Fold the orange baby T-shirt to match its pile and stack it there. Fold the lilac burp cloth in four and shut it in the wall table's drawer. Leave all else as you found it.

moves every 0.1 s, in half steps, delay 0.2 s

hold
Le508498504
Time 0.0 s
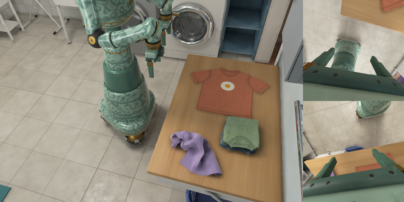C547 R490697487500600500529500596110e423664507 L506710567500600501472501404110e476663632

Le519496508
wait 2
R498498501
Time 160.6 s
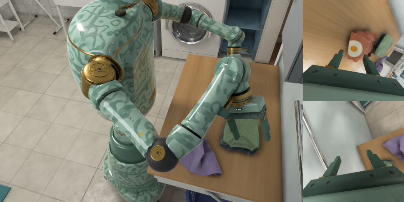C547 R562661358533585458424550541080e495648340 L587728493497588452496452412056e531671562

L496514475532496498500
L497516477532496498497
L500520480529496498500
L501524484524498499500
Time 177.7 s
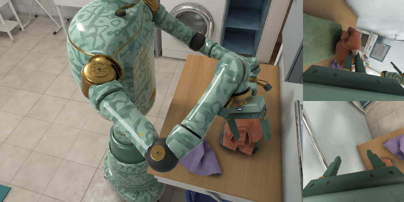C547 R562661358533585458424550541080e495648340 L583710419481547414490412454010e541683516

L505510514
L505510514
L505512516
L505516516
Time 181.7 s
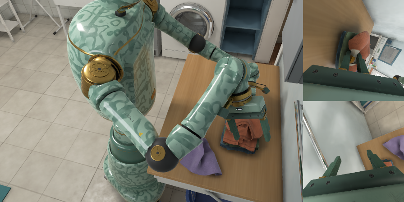C547 R562661358533585458424550541080e495648340 L591732435481554418488416447024e540684515

L498492494
L498494494500500500508
L498490494
L498492497
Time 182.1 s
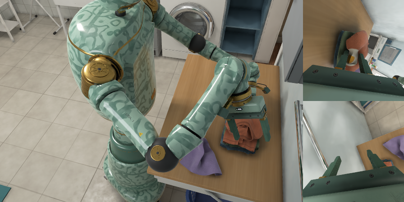C547 R562661358533585458424550541080e495648340 L590731434481554418488416447040e540684515

L499494498
hold
hold
L501498512
L504498525
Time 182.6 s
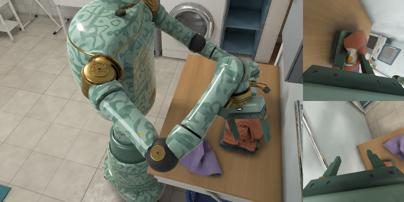C547 R562661358533585458424550541080e495648340 L590730433481554418488416447040e541684515

L507498532
L507498532
L508496529
L506494528
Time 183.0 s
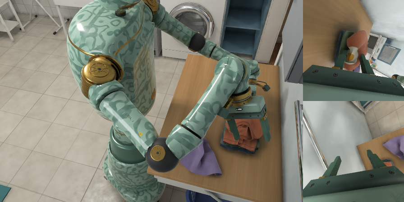C547 R562661358533585458424550541080e495648340 L591730438481554418488416447040e540684519

L505494526
L504492525502500499500
L504486522510500497500
L503476520519500495500
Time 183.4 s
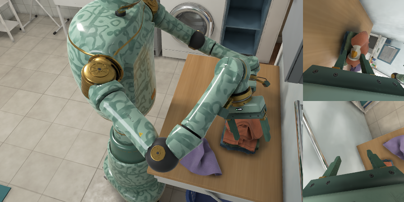C547 R562661358533585458424550541080e495648340 L593729444481554418488416447040e540683522

L502462516525500493500
L501454514529500492500e525458532
L500456510529502492500
L501462507528506491503
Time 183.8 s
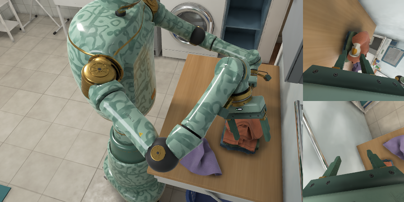C547 R562661358533585458424550541080e495648340 L593723448484566427485425435040e543678529

L500472503523516487500
L497478500516526485504
L495482496513530485500
L496482495513530485504
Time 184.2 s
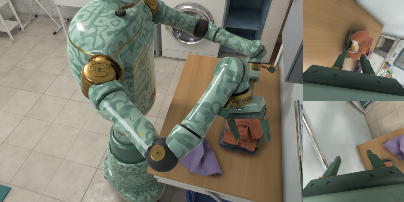C547 R562661358533585458424550541080e495648340 L594716449486580442474440424047e548671528

L495482494515530483500
L493484491515530483504
L494486489515530483500
L495488486513528485503
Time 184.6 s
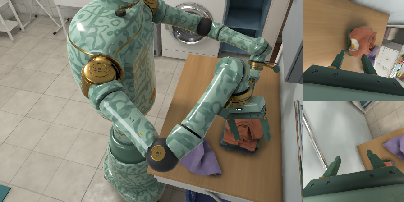C547 R562661358533585458424550541080e495648340 L593712448484587453452452427055e551666524

L493490485513526485500
L492490483513526487503
L492492483513524487500
L492492483510524487500
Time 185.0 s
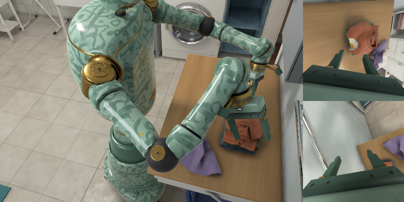C547 R562661358533585458424550541080e495648340 L592710445486593466433465435061e553663517

L491494482510522487500
L492494481509520488505
L492496481510518490500
L492496481508518491500
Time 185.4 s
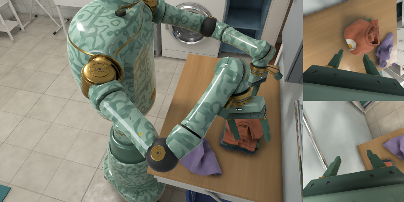C547 R562661358533585458424550541080e495648340 L590709441489596475420477445066e554660512

L492496481508516491500
L492498481508516491504
L492498481508514491500
L491498482507512492500
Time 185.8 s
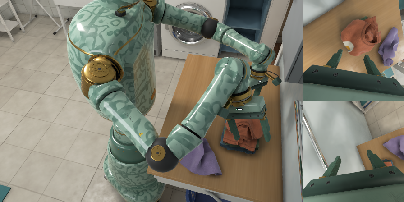C547 R562661358533585458424550541080e495648340 L589708437493598483412486454070e554659506

L493498488504508495500
hold
hold
L500504500499506498500
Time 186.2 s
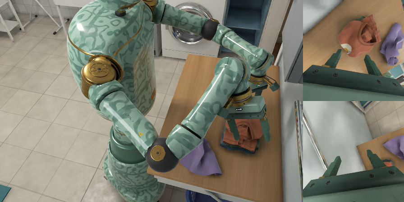C547 R562661358533585458424550541080e495648340 L588708434496599487409491460070e553658503

L500510500500514497500
L500514500502518496500
L500514500504520495500
L502516499505524494500
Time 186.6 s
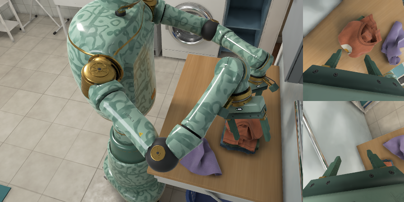C547 R562661358533585458424550541080e495648340 L588710434497599488406493466070e553659502

L503518500505526494497
L503522500505528494500
L503522500505530494500
L502522499505530494500
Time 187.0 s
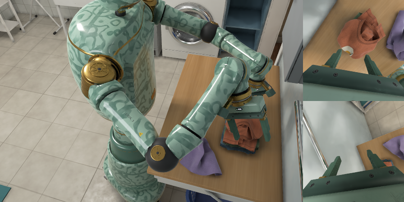C547 R562661358533585458424550541080e495648340 L589714434499600491401497483067e552661500

L502522499504530492500
L501522502504530492500
L501520502505528494500
L502516499504524495500
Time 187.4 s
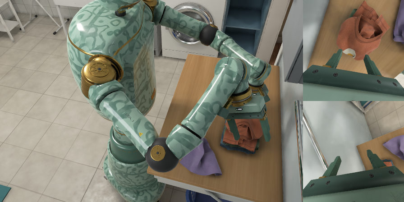C547 R562661358533585458424550541080e495648340 L589719433502600495400502506067e551663498

L502514499504520495500
L501512502504518495500
L501510502502516496500
L500506500
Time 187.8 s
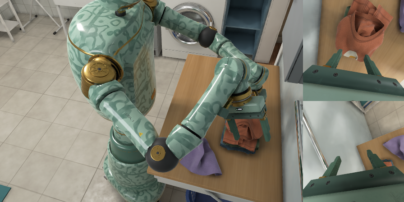C547 R562661358533585458424550541080e495648340 L590722433505600497403506523067e550664497

hold
hold
hold
L498502501
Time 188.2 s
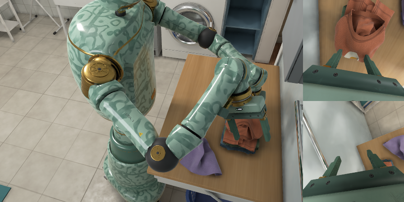C547 R562661358533585458424550541080e495648340 L590723433506600497404507528067e550665497

L498506501
L500510500
L500512500
L498510501501500502500
L498510501
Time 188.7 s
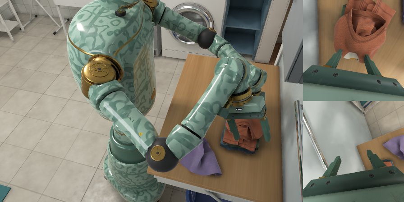C547 R562661358533585458424550541080e495648340 L590726433506600498404507528067e549665496

L500510500
L499510498501500502500
L497510500
L498512501501500502497
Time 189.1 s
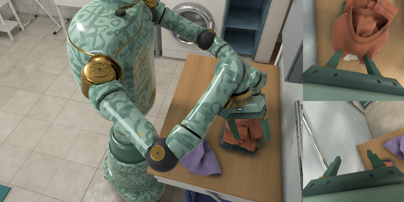C547 R562661358533585458424550541080e495648340 L590728433505600498404505528067e548666495

L498512501500500500508
L500510500500500500490
L500510500
L500510500501500502510
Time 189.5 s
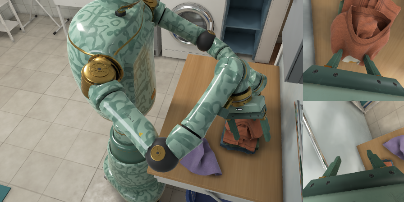C547 R562661358533585458424550541080e495648340 L590730433504600499404504528056e548667494

L498512501
L498512501
L498512501501500502500
L500510500
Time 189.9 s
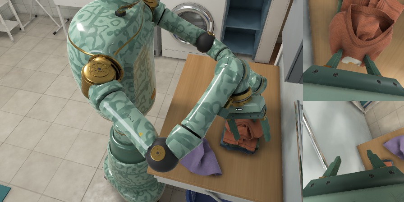C547 R562661358533585458424550541080e495648340 L590733433503600499404503528066e547667492

L500510500
L498514501498500501500
L498516501
L500498500500500500500
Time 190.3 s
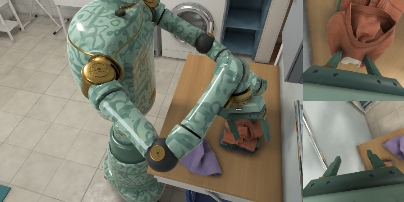C547 R562661358533585458424550541080e495648340 L590734433502600499404502528066e546668491

hold
hold
hold
L498502501
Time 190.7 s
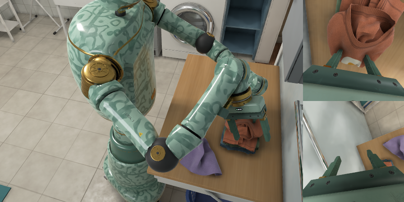C547 R562661358533585458424550541080e495648340 L590734433502600500404502528066e546667491

hold
L500500500
L498486501500500500500
L498472501501500502500
L499462498
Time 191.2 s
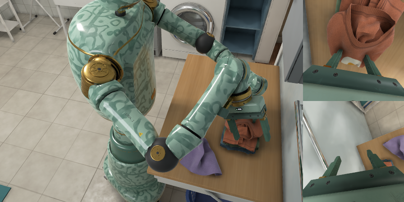C547 R562661358533585458424550541080e495648340 L590734433502600500404502528066e547667491

L497458492500500503505
L491458479
L486462463500500500505
L483478458
